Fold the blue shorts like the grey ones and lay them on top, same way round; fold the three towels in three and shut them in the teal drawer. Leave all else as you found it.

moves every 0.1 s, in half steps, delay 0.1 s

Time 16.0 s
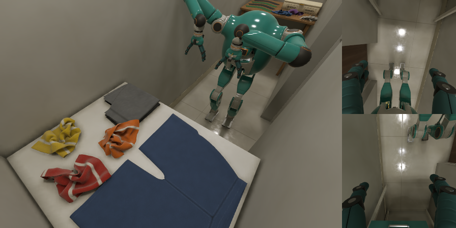C550 R547645517500600500583500445126t500425646i512574647m488574647e528562585 L589638456500600500417500556126t500575645i512426647m488426647e654593421

hold
B497503500
B489509500
B478517500
B469524500
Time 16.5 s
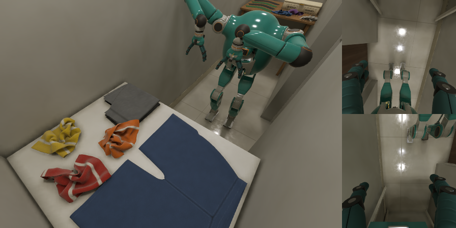C550 R552646518501600500583499444126t500425646i512574647m488574647e534562587 L594638457501600500417501556126t500575645i512426647m488426647e660593423

B465528500
B464529500
B466527500
B473521500
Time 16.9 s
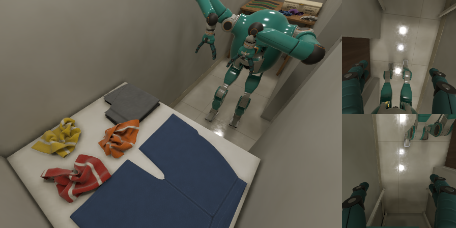C550 R571645525500600500583500444126t500425646i512574647m488574647e553562593 L614638464500600500417500556126t500575645i512426647m488426647e678593429

B482514499
hold
hold
hold
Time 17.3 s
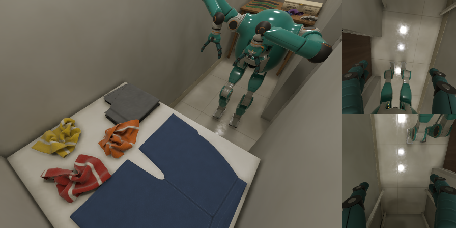C550 R577645527500600500583500444126t500425646i512574647m488574647e559562595 L619638466500600500417500556126t500575645i512426647m488426647e684593431

hold
hold
hold
hold
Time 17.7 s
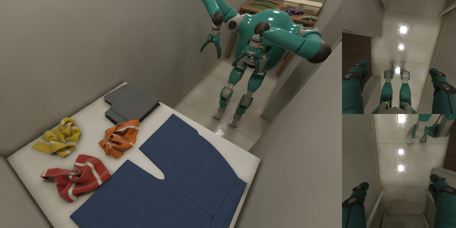C550 R577645526500600500583500444126t500425646i512574647m488574647e558562595 L619638466500600500417500556126t500575645i512426647m488426647e684593430

hold
R498500499
R496498492497500501500
R488496482491500503500
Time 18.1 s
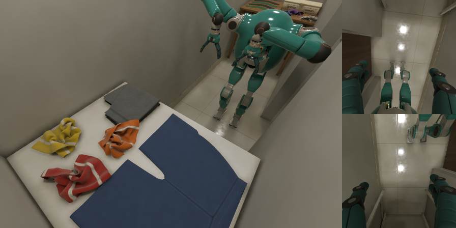C550 R576645526500600499583499444126t500425646i512574647m488574647e558562595 L619638466500600500417500556126t500575645i512426647m488426647e684593430

R477496470483500503500e495512511
R466492457477498506500e494514513
R458486445471498507500e491518513
R448480435464498510500e490524515
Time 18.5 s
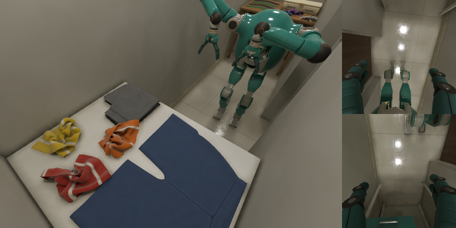C550 R569643516497598482584493446126t500425646i512574647m488574647e557565597 L619638466500600500417500556126t500575645i512426647m488426647e684593430

R438474428460496512500e488528518
R430464421454494514500e486534517
R424454416452494518500
R421446414448492523500
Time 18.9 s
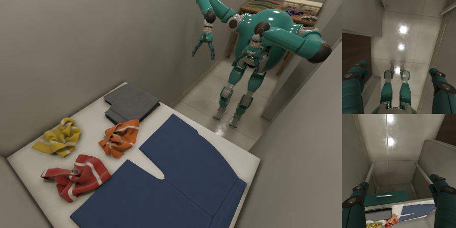C550 R554635498489586450587484453126t500425646i512574647m488574647e554572600 L619638466500600500417500556126t500575645i512426647m488426647e684593430

R418438415446490526500e481544506
R418430415445488530500
R423426418446486533500
R431424424448482537500e479548485
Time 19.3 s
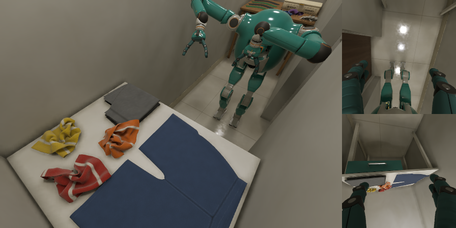C550 R536619478480555419594487468126t500425646i512574647m488574647e548584600 L619638466500600500417500556126t500575645i512426647m488426647e684593430

R444424426449478543500e478544475
R463426426451476547500e477544467
R482434427456472550500e476544457
R504444427461468553500e476548447
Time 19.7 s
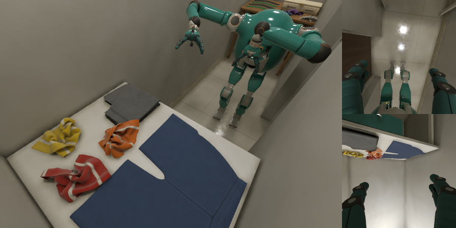C550 R528601462486516402599511487126t500425646i512574647m488574647e544593593 L619638466500600500417500556126t500575645i512426647m488426647e684593430

R525456428466466557500
R547470428471462560500e484534431
R567488430477458562500e485526422
R588506434483454564500e490516423
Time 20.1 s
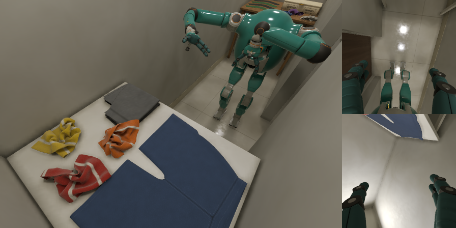C550 R538594447514492401585553508126t500425646i512574647m488574647e540601578 L619638466501600500417501556126t500575645i512426647m488426647e684593430

R601522441486450566500e495504415
R610542449493448568500e500496418
R609552461497446571500e506484417
R601574472505446571500e511478420
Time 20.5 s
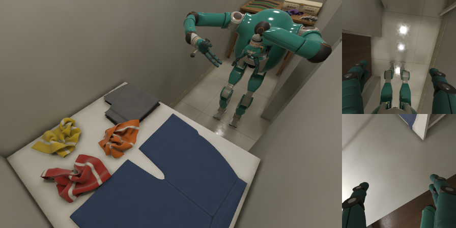C550 R562604437553503415540587528126t500425646i512574647m488574647e540600559 L619638466501600500417501556126t500575645i512426647m488426647e684593430

R586574484507446571500e516468419
R566584496514448572500e521460423
R542580507516450572500e525456428
R517576514520454570500e527456436
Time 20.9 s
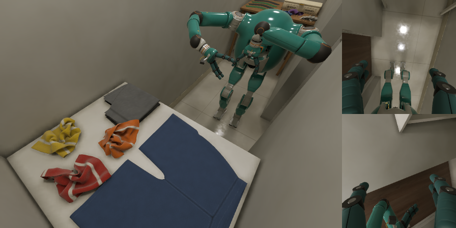C550 R577622436570543442476589538126t500425646i512574647m488574647e545592543 L619638465500600500417500556126t500575645i512426647m488426647e684593431

R494568520524460567500e531456444
R473548522525466566500e534448446
R457534524526470564500
R449514525525476559500
